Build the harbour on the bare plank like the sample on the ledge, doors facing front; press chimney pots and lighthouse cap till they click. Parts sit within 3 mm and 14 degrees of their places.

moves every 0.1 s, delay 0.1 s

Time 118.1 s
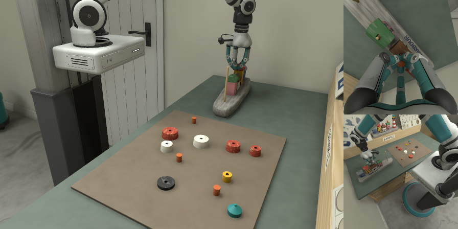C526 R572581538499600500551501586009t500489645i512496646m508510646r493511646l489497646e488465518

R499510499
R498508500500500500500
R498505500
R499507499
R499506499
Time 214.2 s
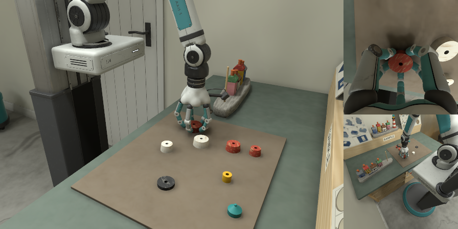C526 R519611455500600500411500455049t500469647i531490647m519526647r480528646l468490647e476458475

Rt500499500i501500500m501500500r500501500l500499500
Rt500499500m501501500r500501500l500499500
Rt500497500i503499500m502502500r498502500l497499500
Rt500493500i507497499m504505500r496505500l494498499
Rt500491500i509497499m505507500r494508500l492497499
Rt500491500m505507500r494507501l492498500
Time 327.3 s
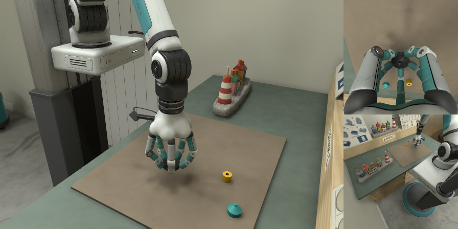C526 R499601391500600500595500531040t500473647i526491646m516522647r483524647l473492646e460463448

R521473545
R521475545501499500500
R521476545
R522477545501499500500
R522477545500499500500
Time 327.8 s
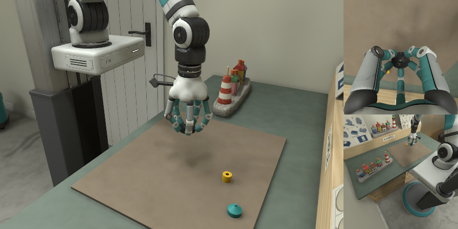C526 R511587414500600500594500533040t500473647i526491646m516522647r483524647l473492646e460452464

R522478545500498500500
R522479546
R522479546501499500500
R522480546501499500500
R522481545
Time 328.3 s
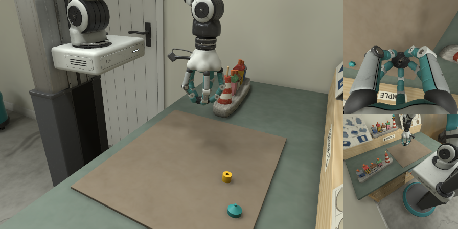C526 R523576439500600499594501535040t500473647i526491646m516522647r483524647l473492646e458445479

R523482546501499500500
R523482546
R523483547501499500500
R523484547
R522485547500499499500
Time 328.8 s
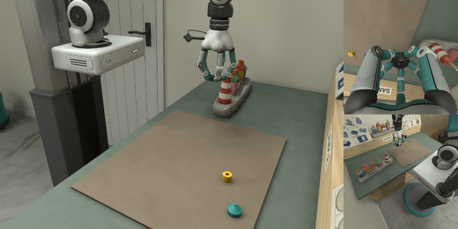C526 R536566464499600500593501536040t500473647i526491646m516522647r483524647l473492646e458443489

R523487547500498499500
R522489547
R521494543501499500500
R518498538
R514503529
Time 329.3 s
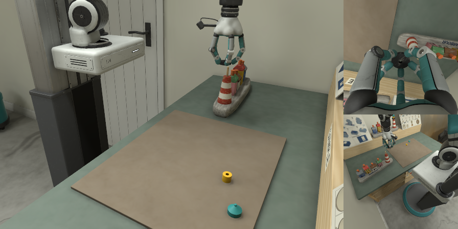C526 R548561489499600499592501538040t500473647i526491646m516522647r483524647l473492646e462444497

R509506521
R505506512501499499500
R501504505
R500502501
hold
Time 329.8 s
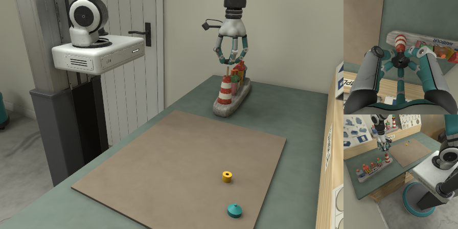C526 R553563499499600500592501539040t500473647i526491646m516522647r483524647l473492646e467447500

hold
hold
hold
R498499499i494504497m494493496r504492497l508501497
R497499498
hold
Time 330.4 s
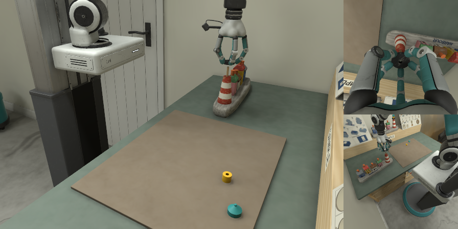C526 R554564499500600500592500539040t500473647i526492646m515522647r482524647l474491646e467447500

R498498498
hold
Ri494502498m496492496r506493497
hold
hold
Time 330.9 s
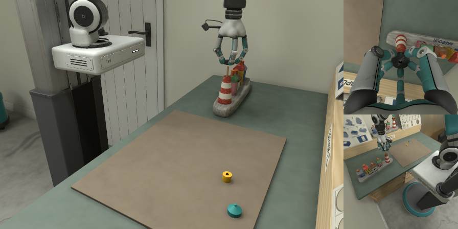C526 R553564499500600500592500539040t500473647i526492646m515522647r482523647l473491646e467447500

hold
hold
R499503501
R499507501500500499500t500507497m495493497l507503497
R499510501
R498511500
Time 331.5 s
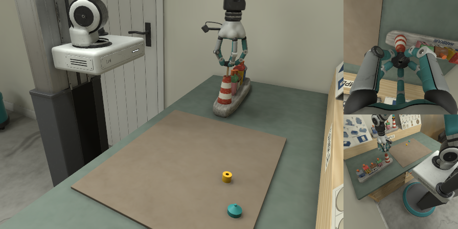C526 R553566499500600500592500539040t500473647i526491646m516522647r483524647l473491646e468447500

R499515499
R499519499
R499518500
R498513500
R498508499
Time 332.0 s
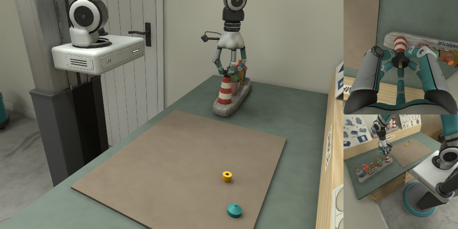C526 R553575499500600500592500539040t500473647i526491646m516522647r483524647l473492646e472450500

R498505499
hold
R499500500
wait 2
Rt500505498i495502498m496494497r504495498l506501498
R499500499t500502499i498501499m499498499r501498499l502500499
Rt500499500i501500500m500501500r499500500l499500500
Rm500501500r500501500
Rt500499500i501500500m500501500r500501500l499500500
R499500500t500499500i501500500m501501500r499501500l499500500
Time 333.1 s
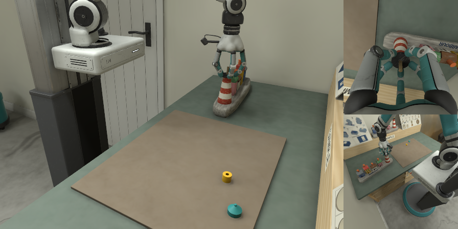C526 R553577499500600500592500539043t500471647i527491647m517523647r482525647l472491647e473451500

Rt500497500i503499500m502502500r498502500l497499500
Rt500494500i506498500m504505500r497504500l494498500
Ri504499500l496498500
Ri503499500r499501500
hold
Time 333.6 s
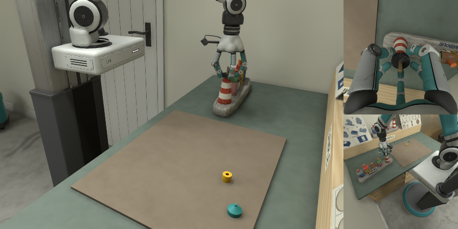C526 R553577499500600500592500539053t500466647i532489647m520527647r479528647l467490647e473451500

hold
R498489499
R498478499
R498468496
R498464492t500503500i498501500m498498500r502498500l502501500
